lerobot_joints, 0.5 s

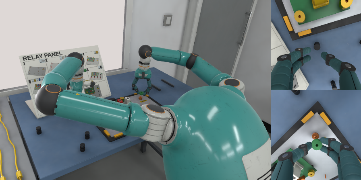R joints 117 47 -63 98 96 -101 -154, 493 -42 58, -1 0 -100, -62 -78 0, 18, tips 0 -17 145, 12 18 146, -12 17 146. L joints 116 90 -75 104 104 -92 22, 505 328 61, 1 -1 -100, -94 33 -1, 24, tips 0 22 146, 12 -20 146, -12 -20 147. Torso joints 351. Base. Camera -335 650 623, 70 -55 -46, -58 -81 8
{"right_j1.pos": 116.7, "right_j2.pos": 46.7, "right_j3.pos": -63.0, "right_j4.pos": 97.8, "right_j5.pos": 96.2, "right_j6.pos": -101.3, "right_j7.pos": -153.7, "right_grip.pos": 14, "right_thumb_x.pos": 0.0, "right_thumb_y.pos": -16.9, "right_thumb_z.pos": 144.9, "right_index_x.pos": 11.5, "right_index_y.pos": 18.5, "right_index_z.pos": 146.1, "right_middle_x.pos": -11.5, "right_middle_y.pos": 17.1, "right_middle_z.pos": 146.2, "left_j1.pos": 116.1, "left_j2.pos": 90.0, "left_j3.pos": -75.4, "left_j4.pos": 103.8, "left_j5.pos": 103.8, "left_j6.pos": -91.9, "left_j7.pos": 21.7, "left_grip.pos": 19, "left_thumb_x.pos": 0.0, "left_thumb_y.pos": 21.5, "left_thumb_z.pos": 145.7, "left_index_x.pos": 11.5, "left_index_y.pos": -20.0, "left_index_z.pos": 146.3, "left_middle_x.pos": -11.5, "left_middle_y.pos": -20.1, "left_middle_z.pos": 147.0, "t1.pos": 350.7, "forward.pos": 0.0, "left.pos": 0.0, "turn_left.pos": 0.0}

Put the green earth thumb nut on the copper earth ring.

{"right_j1.pos": 116.6, "right_j2.pos": 46.6, "right_j3.pos": -63.1, "right_j4.pos": 96.2, "right_j5.pos": 95.6, "right_j6.pos": -101.3, "right_j7.pos": -155.0, "right_grip.pos": 2, "right_thumb_x.pos": 0.0, "right_thumb_y.pos": -1.5, "right_thumb_z.pos": 138.7, "right_index_x.pos": 11.5, "right_index_y.pos": 5.4, "right_index_z.pos": 141.0, "right_middle_x.pos": -11.5, "right_middle_y.pos": 4.4, "right_middle_z.pos": 141.6, "left_j1.pos": 116.1, "left_j2.pos": 90.0, "left_j3.pos": -75.4, "left_j4.pos": 103.8, "left_j5.pos": 103.8, "left_j6.pos": -91.9, "left_j7.pos": 21.8, "left_grip.pos": 19, "left_thumb_x.pos": 0.0, "left_thumb_y.pos": 21.5, "left_thumb_z.pos": 145.7, "left_index_x.pos": 11.5, "left_index_y.pos": -20.2, "left_index_z.pos": 146.2, "left_middle_x.pos": -11.5, "left_middle_y.pos": -20.0, "left_middle_z.pos": 147.0, "t1.pos": 350.7, "forward.pos": -0.2, "left.pos": -0.1, "turn_left.pos": 0.0}
